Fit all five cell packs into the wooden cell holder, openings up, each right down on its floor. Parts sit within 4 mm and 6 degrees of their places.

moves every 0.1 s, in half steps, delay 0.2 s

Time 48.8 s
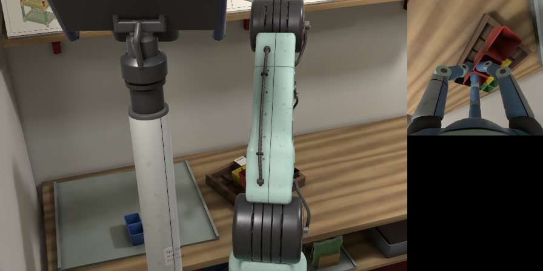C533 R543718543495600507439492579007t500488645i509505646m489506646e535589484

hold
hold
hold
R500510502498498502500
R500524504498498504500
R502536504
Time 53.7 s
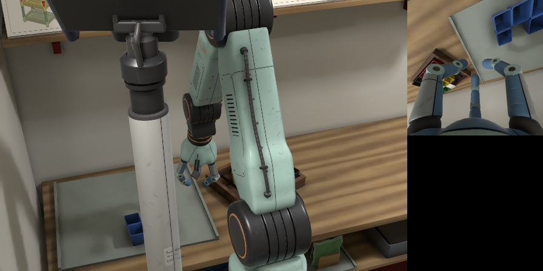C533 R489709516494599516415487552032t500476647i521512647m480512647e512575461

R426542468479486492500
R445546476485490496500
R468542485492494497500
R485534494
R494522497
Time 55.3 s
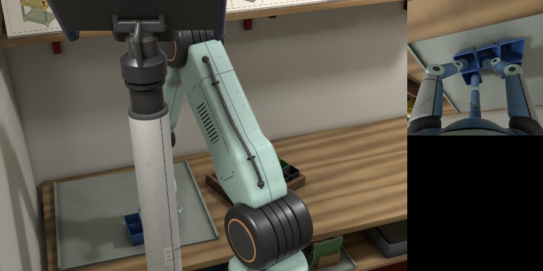C533 R470733508500600500409500542032t500476647i521512647m480512647e492592478

hold
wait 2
Rt500505500i496497500m504497500
hold
Rt500505500i496497500m505497500
Rt500505500i495498500m505497500
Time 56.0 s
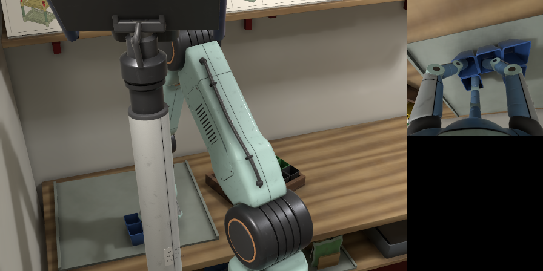C533 R470735508499600500409500542029t500478647i520511647m481511647e492593478

Rt500505500i499500500m503499500
Rt500505500m501500499
Rt500505500
Rt500505500
Rt500505500
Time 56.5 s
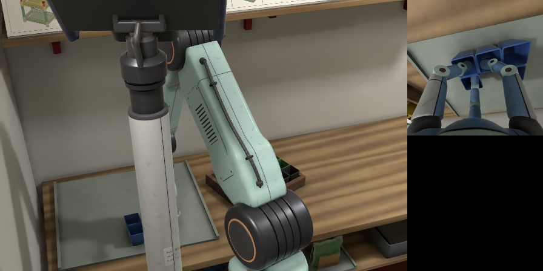C533 R470735508499600500409500542020t500486647i518510647m483509647e492593478

Rt500505500
Rt500505500
Rt500505500
Rt500503498i494497498m506497498
Rt500508495i485492493m514492493
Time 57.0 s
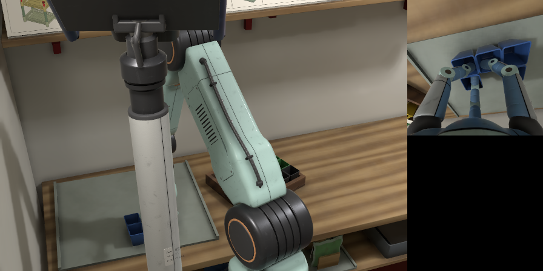C533 R470735508499600500409500542016t500493647i518510647m483510647e492593478

Rt500514490i478487487m521487487
Rt500515490i478488486m522488486
R500492500t500512493i482490490m518490490
R500480500t500509495i486492492m515492492
R500462500
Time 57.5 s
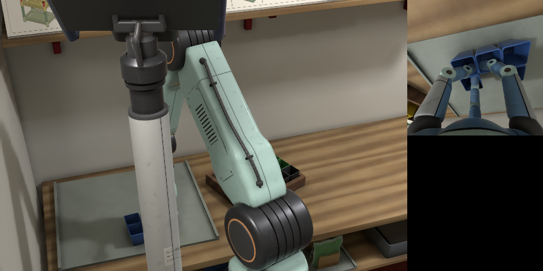C533 R470735508499600500409500542011t500495645i515508646m485508646e492593478

R500444500
R511432507502508500500
R528426519504518502500t500510494i484492491
R539434530509526505500t500511493i482491490m518490490
R546452535513530509500t500513492i480490488m520489488
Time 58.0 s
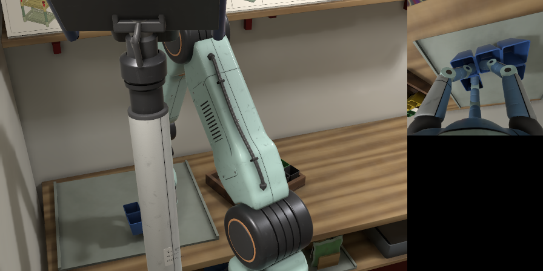C533 R471721509499600501411499546011t500494645i516508646m485508646e499583469

R548468535513532509500i479489487
R550476537513534509500
R552480539511534507500
R553484541507534505500t500511494i482491490m518490490
R553488543504536504500t500509495i486493492m515492492
